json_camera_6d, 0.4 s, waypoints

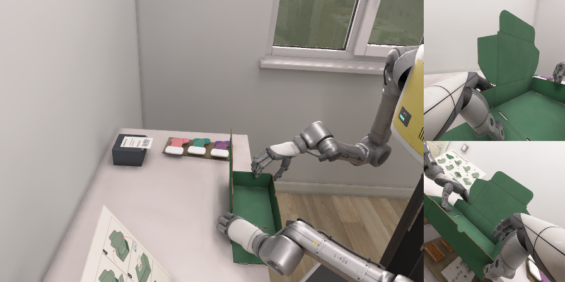R 193 125 1200, -43 82 38, -86 -26 -43, 65, tips 12 10 134, 25 92 135, 6 92 135, -11 92 131. L 84 263 1047, -3 21 98, 87 48 -8, 60, tips 13 -15 129, 25 -92 135, 6 -92 135, -11 -92 131. Base. Camera 1598, 6 -85 -53
{"right": {"position": [0.193, 0.125, 1.200], "rotation": [0.254, 0.517, -0.817, -0.864, -0.258, -0.432], "gripper": 0.065, "thumb": [0.012, 0.010, 0.134], "index": [0.025, 0.092, 0.135], "middle": [0.006, 0.092, 0.135], "ring": [-0.011, 0.092, 0.131]}, "left": {"position": [0.084, 0.263, 1.047], "rotation": [0.485, -0.853, 0.194, 0.874, 0.480, -0.076], "gripper": 0.060, "thumb": [0.013, -0.015, 0.129], "index": [0.025, -0.092, 0.135], "middle": [0.006, -0.092, 0.135], "ring": [-0.011, -0.092, 0.131]}, "base": [0.000, 0.000, 0.000]}

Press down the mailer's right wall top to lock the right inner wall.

{"right": {"position": [0.190, 0.128, 1.201], "rotation": [0.255, 0.517, -0.817, -0.879, -0.229, -0.419], "gripper": 0.065, "thumb": [0.012, 0.010, 0.134], "index": [0.025, 0.091, 0.136], "middle": [0.006, 0.091, 0.136], "ring": [-0.011, 0.092, 0.131]}, "left": {"position": [0.085, 0.274, 1.056], "rotation": [0.502, -0.843, 0.195, 0.864, 0.499, -0.068], "gripper": 0.074, "thumb": [0.011, 0.001, 0.131], "index": [0.026, -0.088, 0.135], "middle": [0.007, -0.092, 0.136], "ring": [-0.011, -0.092, 0.131]}, "base": [0.000, 0.000, 0.000]}
